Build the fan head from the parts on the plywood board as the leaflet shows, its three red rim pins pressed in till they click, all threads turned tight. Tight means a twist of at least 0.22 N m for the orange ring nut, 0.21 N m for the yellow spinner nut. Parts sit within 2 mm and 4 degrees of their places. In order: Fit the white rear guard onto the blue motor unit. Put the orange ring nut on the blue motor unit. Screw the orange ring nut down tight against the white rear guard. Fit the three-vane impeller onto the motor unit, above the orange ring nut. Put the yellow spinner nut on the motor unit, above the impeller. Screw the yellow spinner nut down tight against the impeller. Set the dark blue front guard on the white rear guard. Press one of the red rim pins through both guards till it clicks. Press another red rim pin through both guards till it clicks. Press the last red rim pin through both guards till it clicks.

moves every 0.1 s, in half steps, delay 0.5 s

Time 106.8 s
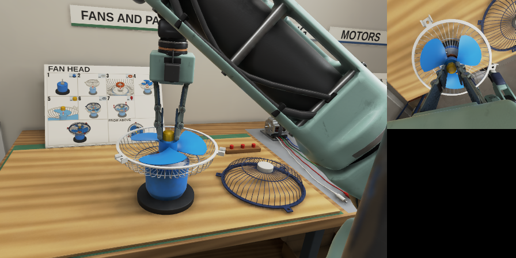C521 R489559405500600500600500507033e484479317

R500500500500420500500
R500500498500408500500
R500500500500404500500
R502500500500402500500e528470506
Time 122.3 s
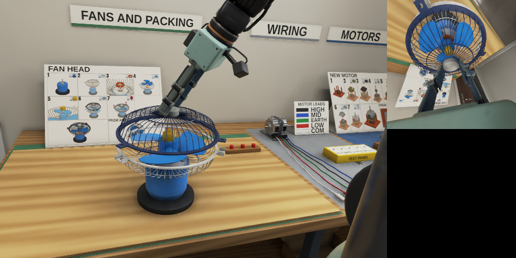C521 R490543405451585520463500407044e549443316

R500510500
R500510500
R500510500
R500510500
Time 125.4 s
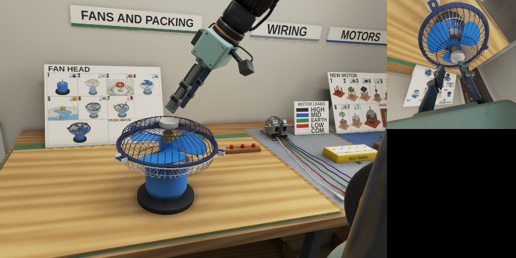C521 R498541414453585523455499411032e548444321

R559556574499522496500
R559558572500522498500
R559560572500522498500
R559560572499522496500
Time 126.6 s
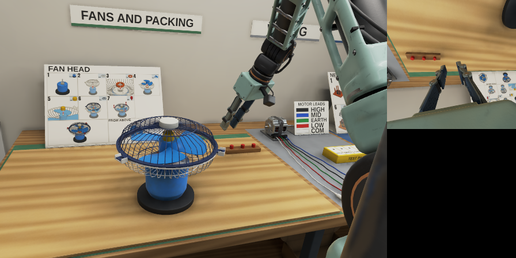C521 R538574464473589535419499441032e542468364

R497520511
hold
hold
hold
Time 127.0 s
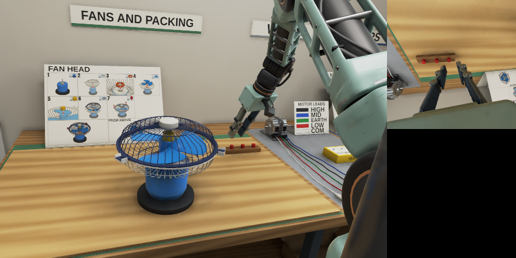C521 R545585475477590536414499449032e543479374

R496518507
R491534514
R490538517
R491532513
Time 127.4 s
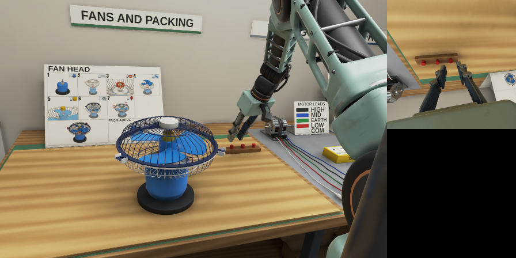C521 R545587476477590537414500449032e542481375

R496518507
R499506502
hold
R500500500502500500468
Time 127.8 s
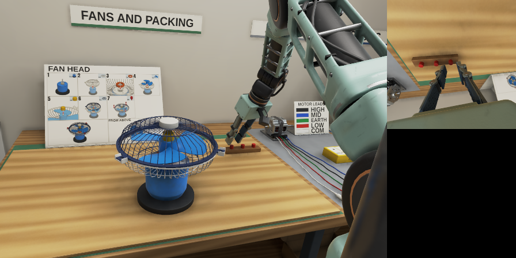C521 R543593479478590537414500449032e542485378

R500500500
hold
hold
hold
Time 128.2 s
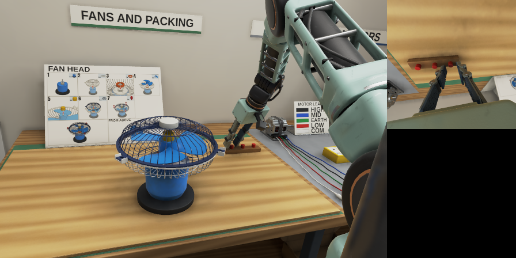C521 R543595479478590537414500449032e542487380

hold
hold
hold
R498478499
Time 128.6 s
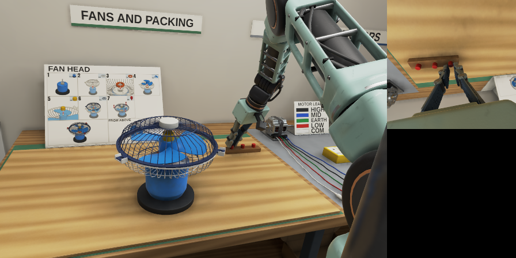C521 R543595479478590538414500449013e542487379

R497454495500498500500
R485434481500488500500e492462475
R473428465500478500500
R462422454500472500500
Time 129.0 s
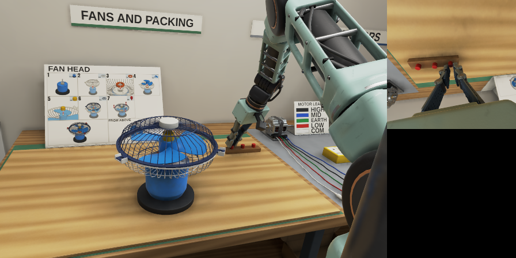C521 R543595479478590538414500449012e542487379

R456420445498466500500
R453422441498464500500
R452422440498462500500
R452422440498462500500
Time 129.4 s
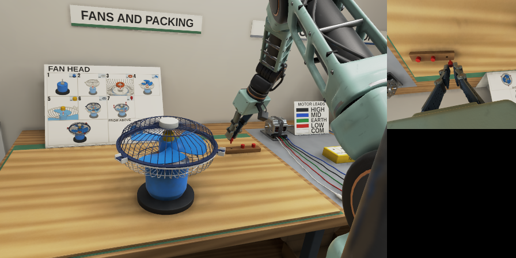C521 R539583475475590537419501442012e541478374

R452424440498462500500
R452424438498460500500e498468457
R451428436498460500500
R447436433498462500500
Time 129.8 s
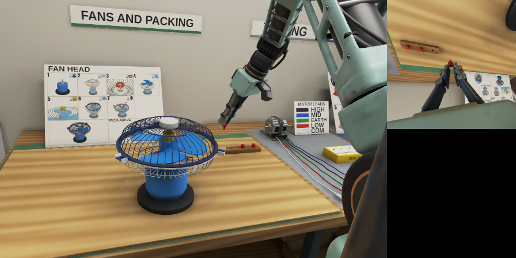C521 R529565463466590529437501423012e542466363

R446444431498462500500
R443456425500460500500
R440466424500460500500
R437478421498462500500
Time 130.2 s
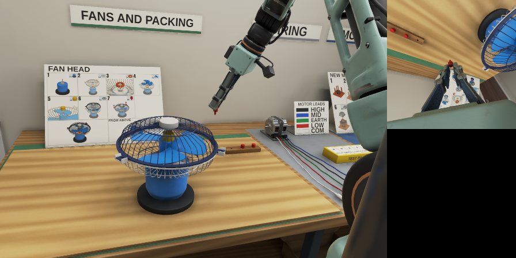C521 R519549449459590517461500408012e542459353

R437486417498462500500
R434494415498462500500
R434498413498462500500
R434500413498462500500
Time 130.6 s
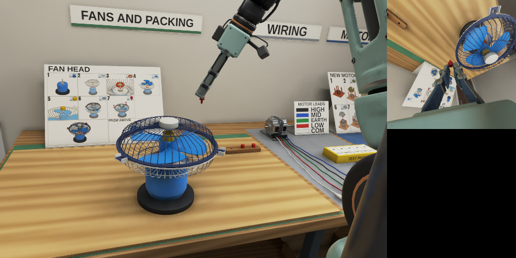C521 R506538433456590505490501401012e542453345

R437500417500464500500
R434502415500464500500
R432502414500462500500
R437506419500462500500
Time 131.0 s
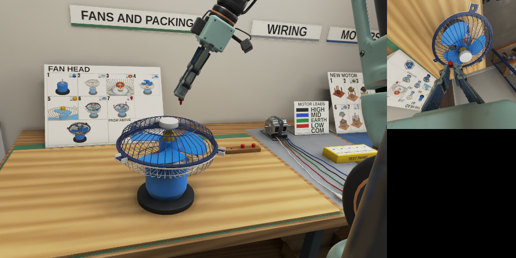C521 R491537414457590492519500402012e541450338

R445514425498462500500
R457526442498468500500e474508502
R473536463500472500500
R485548481500478500500
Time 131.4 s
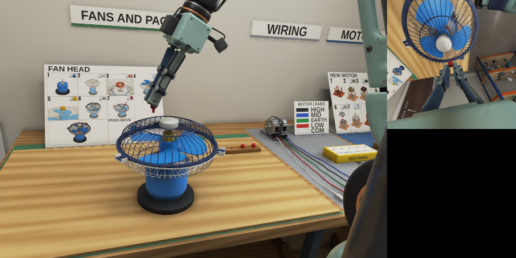C521 R477537396461590480546500411012e539449333

R497554495500484500500
R500548500
R500538502500498500500
R500520500
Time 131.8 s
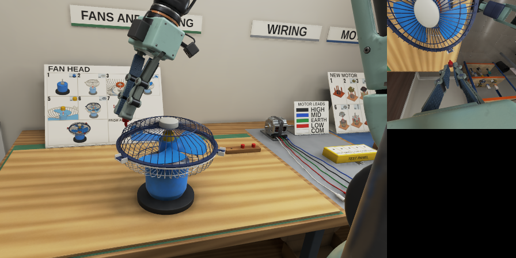C521 R467542383468590471567500426012e534450333

hold
hold
hold
hold
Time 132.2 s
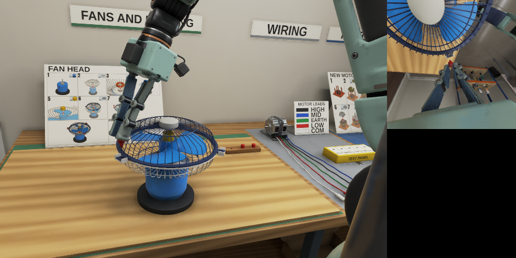C521 R466552382470590468572500431012e531453337

R500508500
R500516500
R500518500499500502500
R500516502
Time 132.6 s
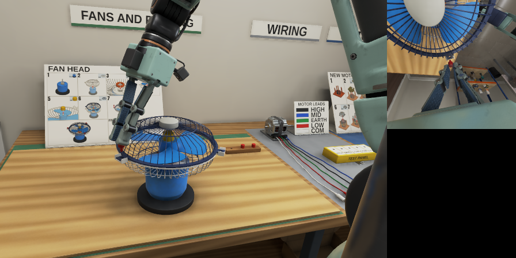C521 R466553382470590468572500431012e531453338

R500514502500500500500
R500512500
hold
hold
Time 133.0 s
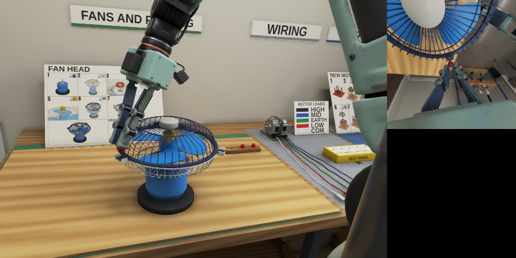C521 R466556382470590468572500431012e531453339

hold
hold
R499506502
R499510502
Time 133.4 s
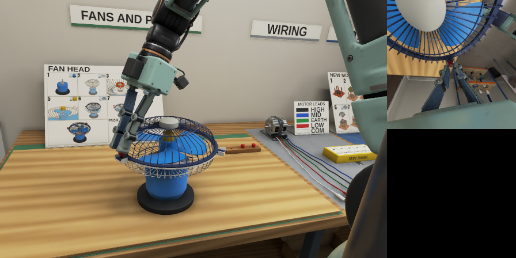C521 R467558382470590468572500431012e530454340

R499514502
R499518502
R499520502
R499518502
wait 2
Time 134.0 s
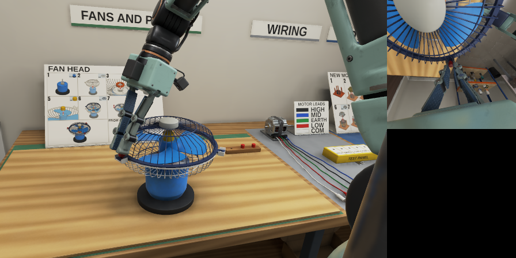C521 R467558382470589467572499431012e530454340

R499510502
R499504502
R499500502
R499496502
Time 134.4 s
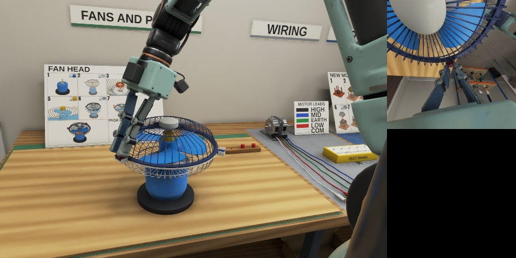C521 R467560382469589467572500431012e530454341

hold
hold
R500500500500500500500
hold
hold
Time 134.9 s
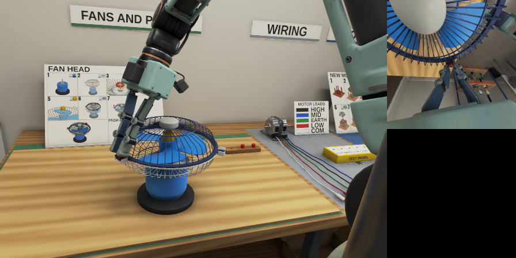C521 R467560382470589467572499431012e530454340

hold
R500500500500500500520
hold
hold
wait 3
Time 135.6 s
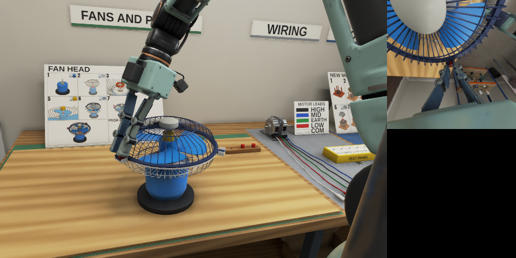C521 R467560382470590467572499431012e530454340

R500476500
R500448502500504502500
R500434502500512502500
R503432505500520500500
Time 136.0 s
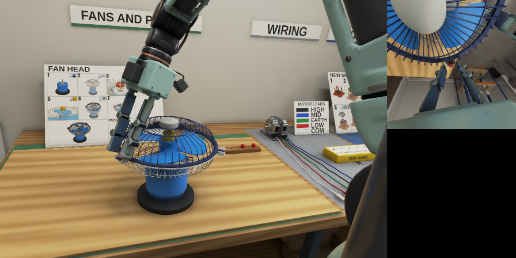C521 R466560382470590467572499431032e530454340

R520446522500528498500
R537466541500534500500
R553482559500538500500
R565490571500540500500
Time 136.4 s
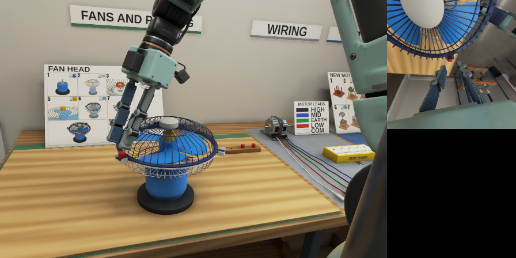C521 R467550382468589469569500428032e533452336

R572496577500542500500
R572500575500540500500
R572500577500540500500
R570500578500542500500
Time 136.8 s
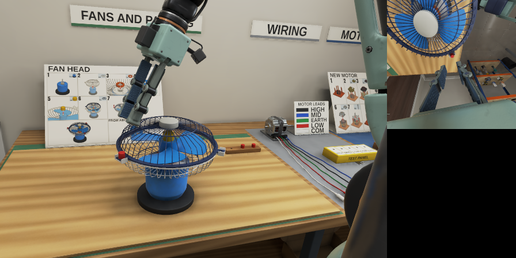C521 R474542390461590478549500413032e538449332

R570500578500542498500
R572502577501540498500
R573506579502542500500
R573508579502542500500e499510523
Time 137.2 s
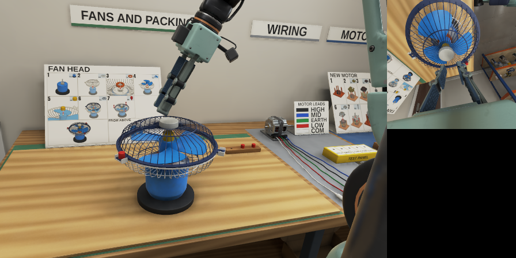C521 R490541407456589491520500402032e543448334

R572514575500542500500
R567524572500542500500
R567534572501542498500
R566542570501542498500
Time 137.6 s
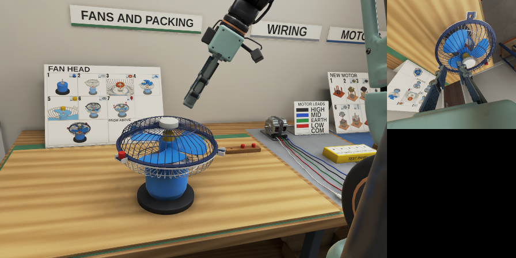C521 R506541424456590505488500401032e545450338

R562550567502544500500
R561556563502542500500
R558562562502542500500
R558566560500542500500
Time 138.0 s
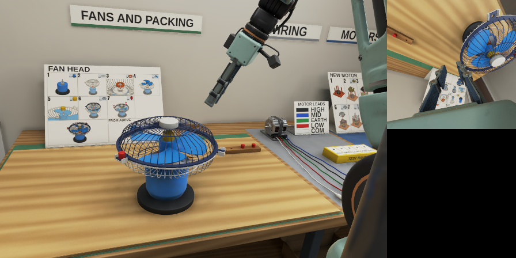C521 R522547440460590518457500410032e545453345

R558566560500542498500
R558564560501542498500
R553562559502540500500e487546546
R551562556502536500500
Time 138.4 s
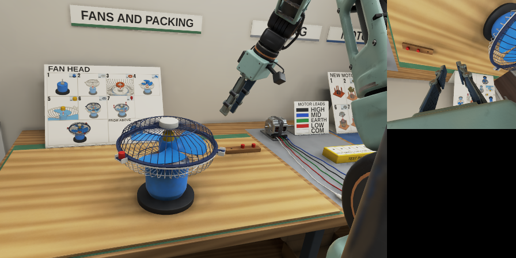C521 R535559455468590530431500428032e545459354

R538558548502530500500
R530548540502524500500
R515540529502514500500
R501536520
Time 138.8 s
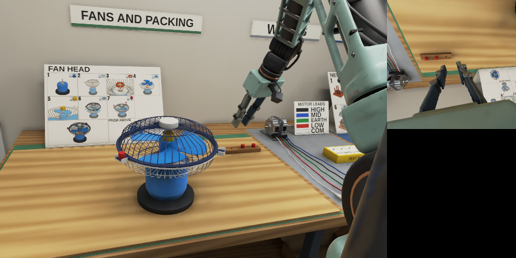C521 R548573468479590538412500453032e543469366

R496520509
hold
hold
hold
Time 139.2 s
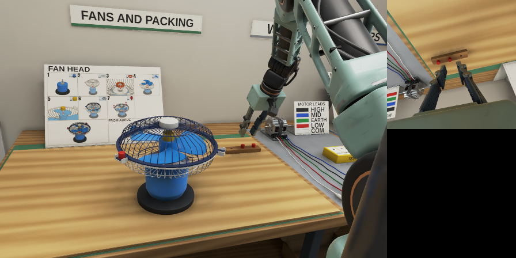C521 R555584477487590542405500469032e542479374

R496520509
R494538516498502500500
R494544518
R496534515
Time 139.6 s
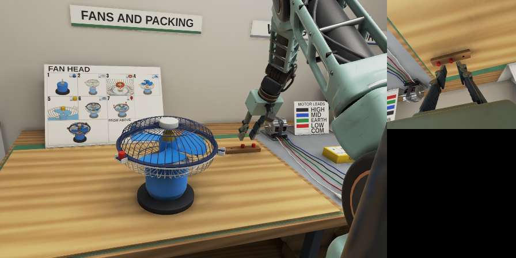C521 R555587478487590542405500470032e542480375

R498520509
hold
hold
R500498500500500500468
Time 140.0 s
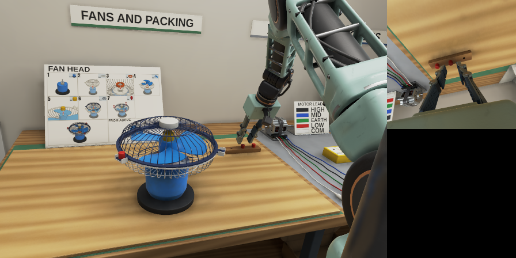C521 R554593481487590541405500470032e542486379

R500500500
hold
hold
hold
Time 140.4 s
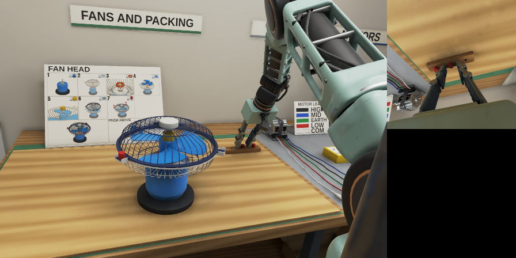C521 R553596482487590541404500470032e542488380

hold
hold
hold
R500480500
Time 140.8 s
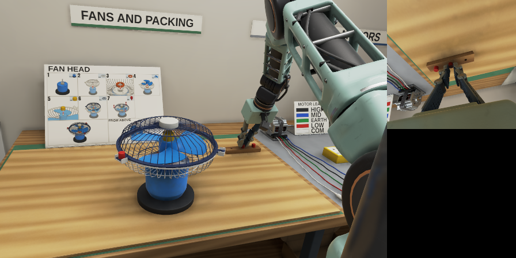C521 R553596482487590541404500470012e542488380

R497460497500498500500
R490450476500492500500
R485452454500484500500e495448464
R476450434500476500500e499438453
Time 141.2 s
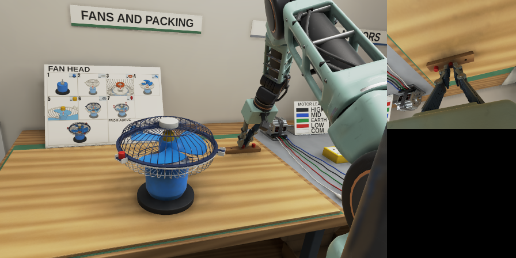C521 R553596482487590541404500470012e542488380

R470454421498472499500e507432445
R467456413498470499500e512434439
R466458411498468500500e514440439
R466460411498468500500e514446439
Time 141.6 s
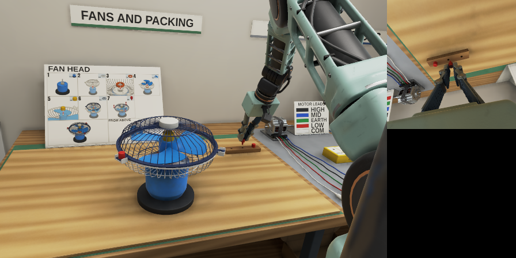C521 R551586477484590541407500464012e542479374

R466460410498468500500e514448437
R466460410498468500500e512454438
R466460411498468500500
R466458410498468500500
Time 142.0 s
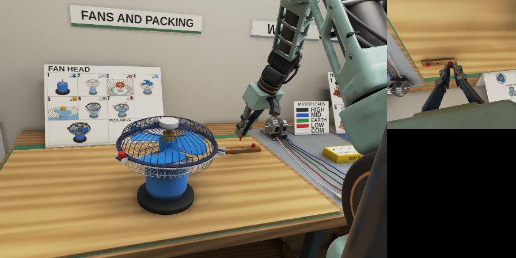C521 R545576459477590537416501445012e544465361

R468460411498468500500
R469460413498468500500
R467460413498468500500
R466460410498466500500
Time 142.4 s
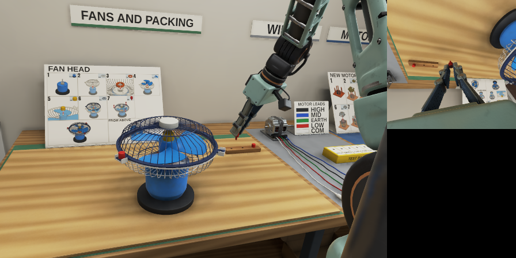C521 R537567439468590531432501427012e547454346

R469462413498468500500
R471468423498472499500
R476478436498476499500
R482490451498482500500
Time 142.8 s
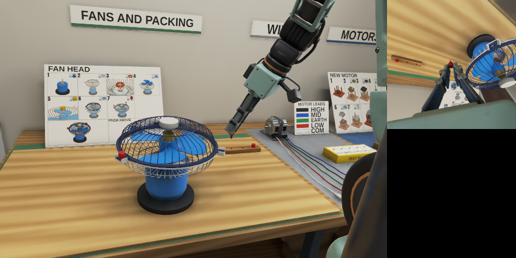C521 R530558420462590522451501413012e550447331

R485498463498486500500
R490510478498492500500
R499520494
hold
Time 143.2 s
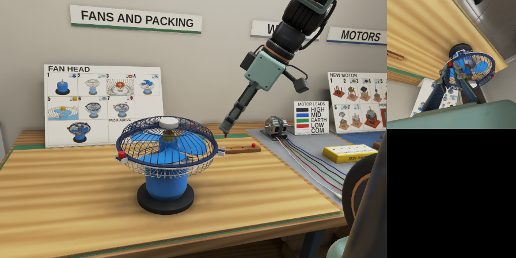C521 R523551403459590514470501405012e553443317

hold
R500500500
hold
hold
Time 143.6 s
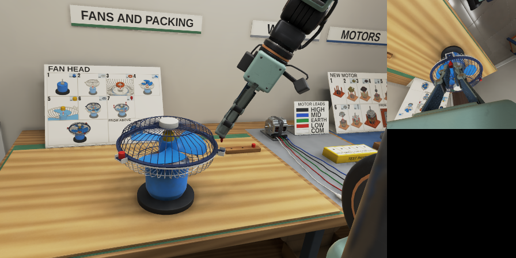C521 R521553397458590510477500403012e554443316

hold
R500508500
R500518500
R500520500
R500516500
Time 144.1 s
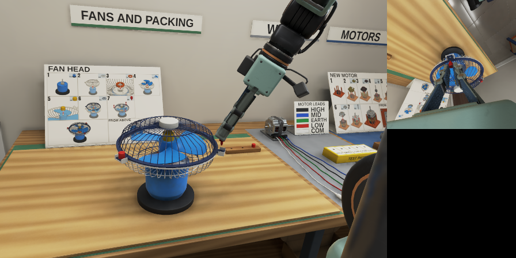C521 R522553398458590510476500403012e554443316

R500514500
R500512500
R500508500
hold
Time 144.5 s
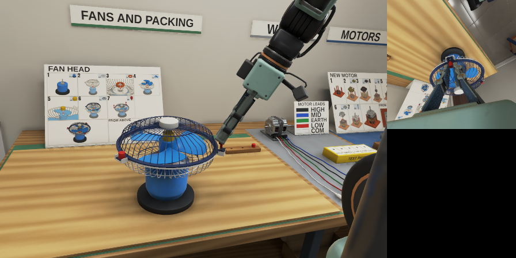C521 R522556398458590510476500403012e553443318

R500504502
hold
hold
R499508502
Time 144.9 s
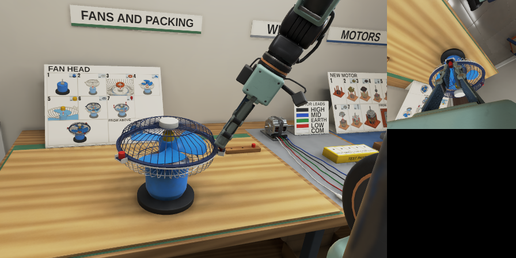C521 R522558397458590510477500403012e553444319

R499512502
R500516502
R500520502
R499518502
R500514502
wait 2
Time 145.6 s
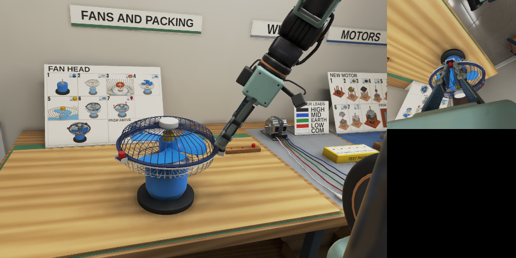C521 R522559397457590510477500403012e553444320

R499508502
R499504502
R500500502
R500498502
R500496502
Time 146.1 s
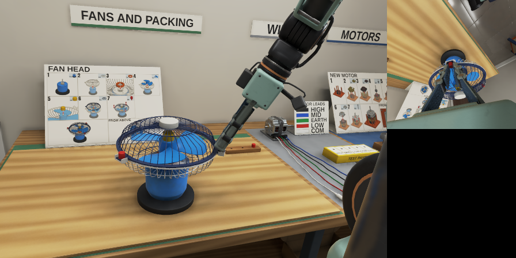C521 R522560397457590510476500403012e552444320

hold
hold
R500500500
hold
